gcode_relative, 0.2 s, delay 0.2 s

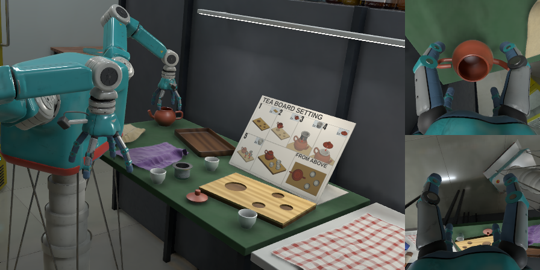R 291 -381 207, 0 0 -100, 0 100 0, 126, tips 0 -73 123, 72 0 123, 0 72 123, -72 0 123. L 135 659 93, -1 -1 -100, -17 -98 1, 119, tips 0 66 123, 66 0 123, 0 -66 123, -66 0 123. Base. Camera 730 -1357 628, -19 93 -30, 97 23 9

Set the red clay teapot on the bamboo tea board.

T2 G91 G1 X-0.9 Y-0.3 Z-16.0 A0.0 B0.0 C0.0 S108.3
T2 M100 (thumb) 0.0 -2.7 0.1
T2 M100 (index) -2.8 0.0 0.1
T2 M100 (middle) 0.0 2.8 0.1
T2 M100 (ring) 2.7 0.0 0.1
